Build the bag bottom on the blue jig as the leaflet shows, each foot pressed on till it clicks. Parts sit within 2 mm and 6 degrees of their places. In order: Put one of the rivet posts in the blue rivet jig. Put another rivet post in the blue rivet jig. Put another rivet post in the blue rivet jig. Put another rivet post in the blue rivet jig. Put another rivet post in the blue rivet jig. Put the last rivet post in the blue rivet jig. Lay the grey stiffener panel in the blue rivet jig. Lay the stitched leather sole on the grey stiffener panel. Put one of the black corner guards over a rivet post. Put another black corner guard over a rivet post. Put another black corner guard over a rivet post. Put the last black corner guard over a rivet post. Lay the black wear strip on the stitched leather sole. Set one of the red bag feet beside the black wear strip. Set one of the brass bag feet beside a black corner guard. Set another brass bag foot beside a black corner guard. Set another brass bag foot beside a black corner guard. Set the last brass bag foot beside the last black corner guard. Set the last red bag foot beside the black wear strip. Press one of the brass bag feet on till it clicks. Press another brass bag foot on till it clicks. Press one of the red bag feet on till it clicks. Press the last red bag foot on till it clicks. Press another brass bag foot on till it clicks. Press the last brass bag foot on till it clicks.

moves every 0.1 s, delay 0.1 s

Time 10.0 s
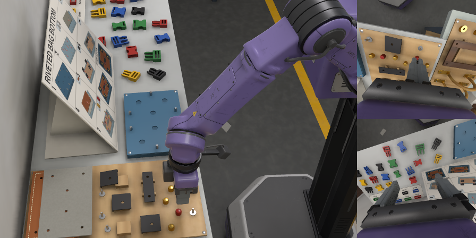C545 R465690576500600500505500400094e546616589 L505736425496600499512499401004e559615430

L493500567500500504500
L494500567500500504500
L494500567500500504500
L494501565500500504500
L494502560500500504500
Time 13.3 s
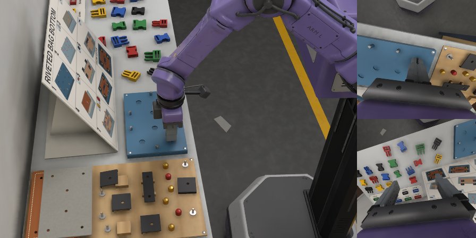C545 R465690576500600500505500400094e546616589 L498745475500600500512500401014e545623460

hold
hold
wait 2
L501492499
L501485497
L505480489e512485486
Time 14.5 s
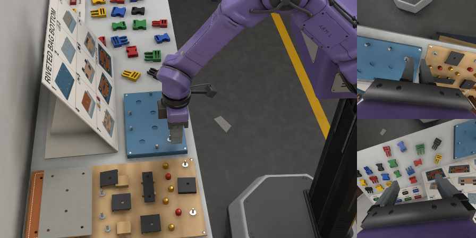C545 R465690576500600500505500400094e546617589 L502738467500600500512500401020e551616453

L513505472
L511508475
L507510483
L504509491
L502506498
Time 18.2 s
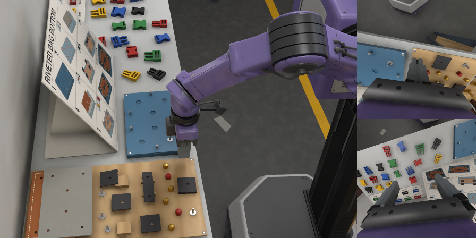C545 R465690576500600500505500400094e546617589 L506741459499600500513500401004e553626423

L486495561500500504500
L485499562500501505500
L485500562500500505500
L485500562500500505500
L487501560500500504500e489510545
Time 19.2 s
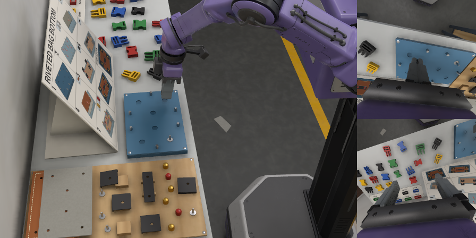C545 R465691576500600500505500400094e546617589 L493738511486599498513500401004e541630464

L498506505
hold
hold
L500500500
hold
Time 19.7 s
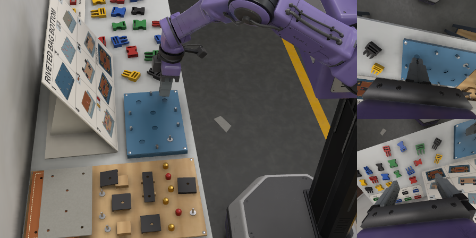C545 R465690576500600500505500400094e546617589 L492740514485599498513500401004e541632465

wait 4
L501507500
L502514500
L501515500
L500511500
L501505500
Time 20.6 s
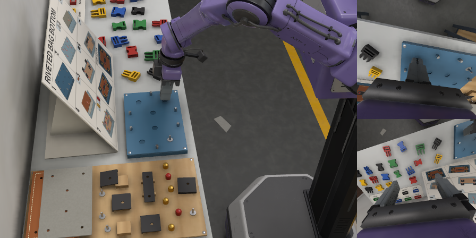C545 R465690576500600500505500400094e546617589 L493744514486599498513500401004e540633466

L502503500500500499500
L502501500500500492500
L500502500501500485500
L500502500502500486500
hold
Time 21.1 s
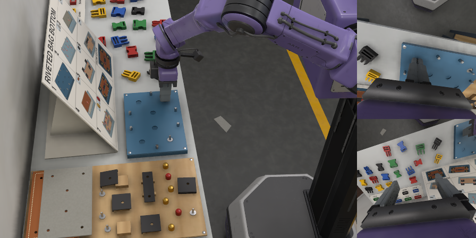C545 R465691576500600500505500400094e546617589 L493746514499600499513500401004e536640463

L500501500
hold
hold
hold
hold
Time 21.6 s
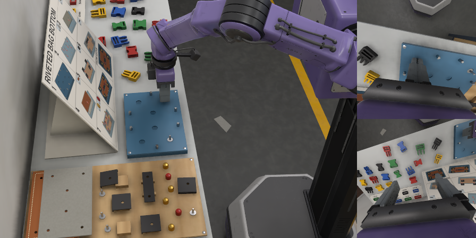C545 R465690576500600500505500400094e546617589 L493746514500600500512500401004e536641463

L500501500500500500511
hold
hold
hold
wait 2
L500491499
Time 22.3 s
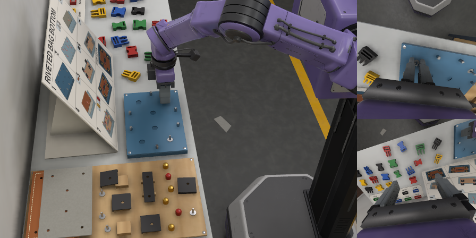C545 R465690576500600500505500400094e546617589 L493746514500600500512500401015e536641463

L501483496e503490491
L503477480e506481478
L507479462e509477466
L510486446e512476458
L512493439500500500505e513481455
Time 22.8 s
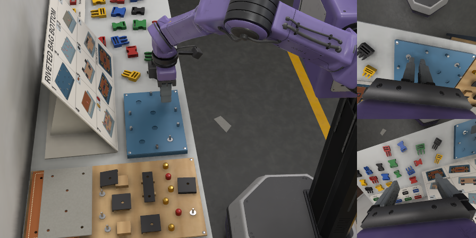C545 R465691577500600500505500400094e546616589 L494739506500600500512500401015e538635456

L513498436e514485454
L512499436e516488454
L513500437e518491455
L513500436e520494455
L513501436e523496456
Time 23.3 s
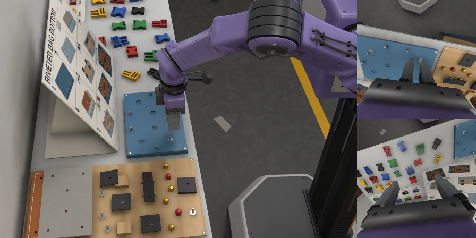C545 R465691576500600500505500400094e546616589 L500738477499600500512500401020e545628435

L512501436e525498457
L512501436e527500458
L512500436e529502458
L512500436e531504460
L512500436e533507462
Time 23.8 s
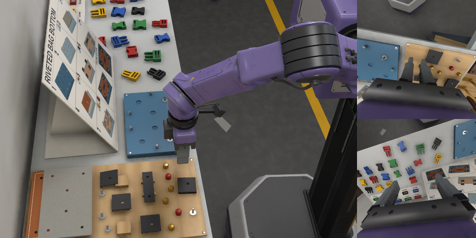C545 R465690576500600500505500400094e546617589 L506738449499600501512501401020e557627415

L512501438e533509466
L511503442e530510470
L510505451e524510477
L507508461e517510483
L505509475
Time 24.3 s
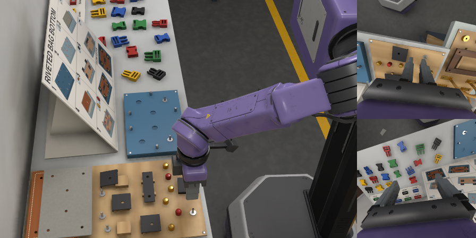C545 R465690576500600500505500400094e546616589 L511739423499600501512501401020e572631400

L502509486
L500506495
hold
hold
hold
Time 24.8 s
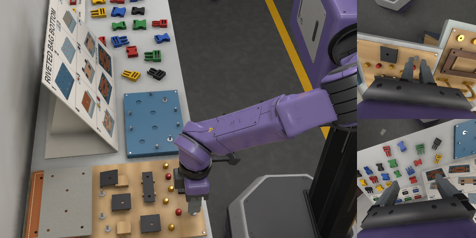C545 R465690576500600500505500400094e546617589 L512742418500600500512500401020e574634398

L501509500
L500517500
L500518499
L499512499
hold
hold
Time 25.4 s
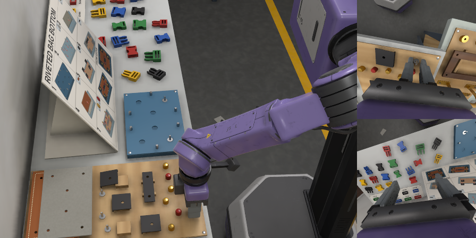C545 R465691576500600500505500400094e546617589 L512748418500600500512500401020e571636398

L501500501
L500500501500500500480
hold
hold
hold
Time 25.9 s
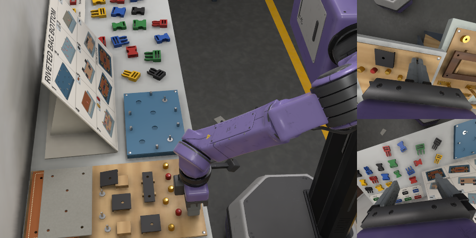C545 R465690576500600500505500400094e546617589 L512748418500600500512500401004e570636398

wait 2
L500491500
L499482503e509493499
L494473516500500501500e504487505
L489472533500500502500e495483514
L483478548499500503500e481482524
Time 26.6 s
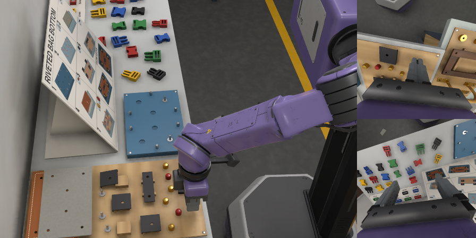C545 R465690576500600500505500400094e546617589 L511743420499600500513500401004e572634398

L480488556499500503500e472486530
L478496560500500503500e467490534
L478499560501500504500e467493537
L479500560501500504500e469495539
L479500560500500504500e470497541
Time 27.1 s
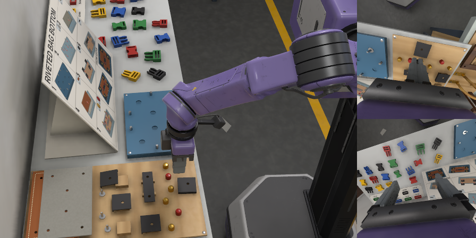C545 R465691576500600500505500400094e546616589 L502737444495600498512499401004e560627412

L479500561500500504500e472500543
L478500561500500504500e474502544
L478501558500500504500e478504543
L480502554500500504500e480506541
L483504545501500504500
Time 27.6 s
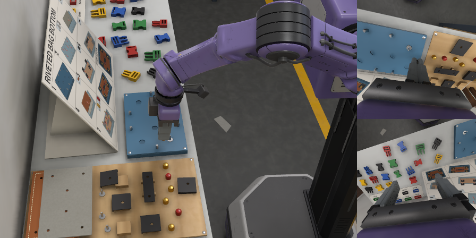C545 R465691576500600500505500400094e546617589 L491737473489599498513499401004e545628435

L487506536
L491507523501500502500
L495508512
L498505504
hold
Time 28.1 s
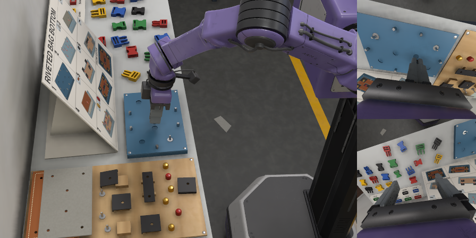C545 R465691576500600500505500400094e546616589 L487740486486599498513500401004e541630444

hold
L500500500
hold
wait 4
L501507500
L501514500
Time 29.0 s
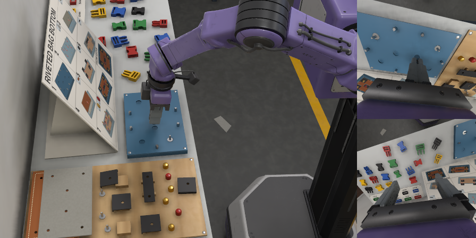C545 R465690576500600500505500400094e546616589 L486740486485599498513500401004e541631444

L501516499
L500511499
L501505500
L502502501500500499500
L502502501500500492500
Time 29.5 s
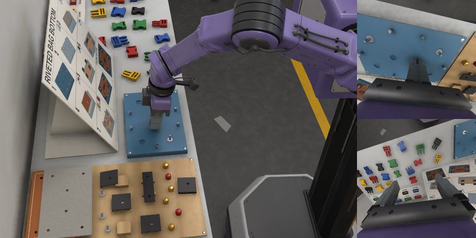C545 R465690576500600500505500400094e546616589 L487745486485599498513500401004e540633445

L500502500501500486500
L500502500502500487500
L499501500
hold
L500501500
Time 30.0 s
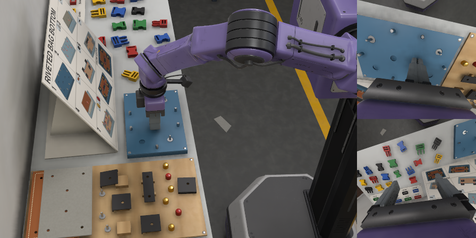C545 R465691576500600500505500400094e546616589 L487746486500600500513500401004e537639443

hold
hold
hold
L500501500500500500511
hold
hold
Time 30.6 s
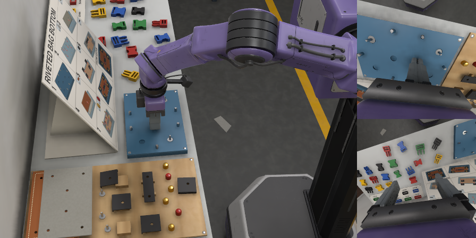C545 R465690576500600500505500400094e546616589 L487746486500600500513500401015e537639443

hold
hold
hold
L500492499
L499484496e504494492
L494478482
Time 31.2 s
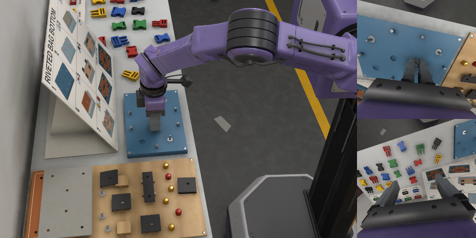C545 R465690576500600500505500400094e546616589 L487745486499600500513500401015e537639443

L489479465
L484486450
L482493442500500499505e508505467
L481498440e507511468
L481500439e507513470
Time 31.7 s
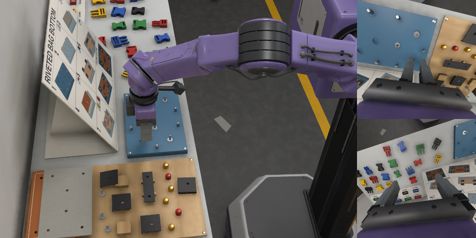C545 R465690576500600500505500400094e546616589 L480738465500600500513500401020e542638429

L481500440e507513474
L481500440e506513477
L481500440e505515480
L481500440e504516483
L481500440e502518486
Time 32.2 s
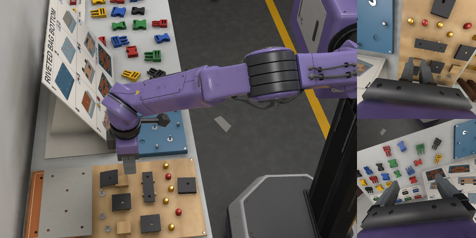C545 R465690576500600500505500400094e546616589 L473738440500600500513500401020e544643420

L481500441e500519490
L482501443e498522493
L483503448
L486505456
L489507466
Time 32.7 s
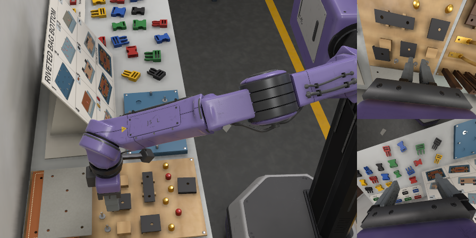C545 R465690576500600500505500400094e546616589 L465738414501600501513500401020e544653416

L493509479
L496509489
hold
hold
L500500500
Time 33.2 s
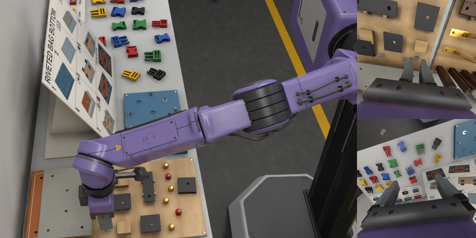C545 R465690576500600500505500400094e546616589 L463742406500600500513500401020e541660417

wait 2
L500509500
L499517500
L500519500
L499512500
L500506500
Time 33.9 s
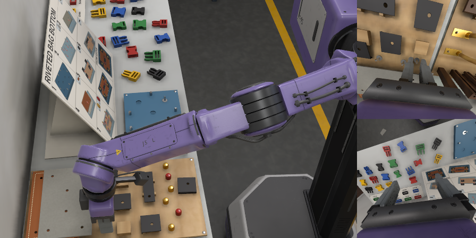C545 R465690576500600500505500400094e546616589 L463747406500600500513500401020e540664418

hold
hold
L500500500500500500480
hold
hold
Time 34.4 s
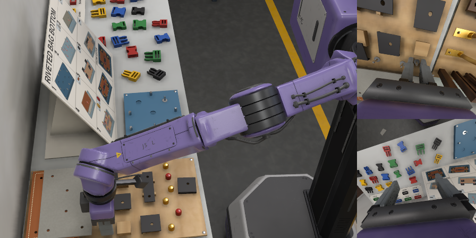C545 R465690576500600500505500400094e546616589 L463748406500600500513500401020e540664419

hold
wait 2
L500491500
L501482503
L504473515500500501500
L509471530499500502500
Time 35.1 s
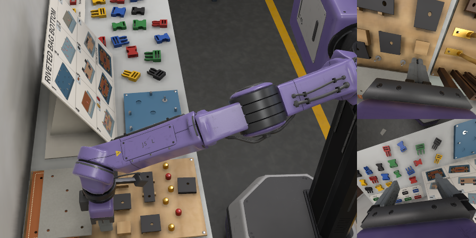C545 R465691576500600500505500400094e546616589 L462745407500600500513500401004e541662418

L512477546499500503500e513464491
L515486554500500503500e511469496
L515495559500500503500e507475502
L515499559500500503500
L516500560500500503500
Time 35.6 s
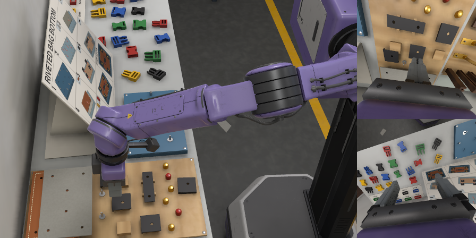C545 R465690576500600500505500400094e546617589 L467737426495600499513499401004e545647416

L516500560500500504500
L516499560500501504500
L516500558500501504500e496484523
L514501556500500503500e495487524
L513502551500500503500e494490525
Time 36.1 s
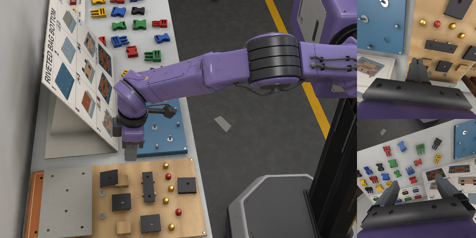C545 R465691576500600500505500400094e546617589 L475737456489599498512499401004e544637426

L511504543e494492524
L509506534501500502500e495496520
L506508522e496499514
L503508512500500501500e497502508
hold
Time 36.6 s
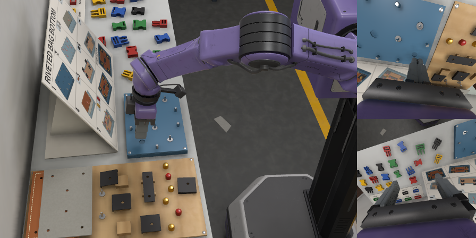C545 R465691576500600500505500400094e546617589 L478739472486599498512500401004e542635434

hold
L500500500
hold
hold
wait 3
L501507500
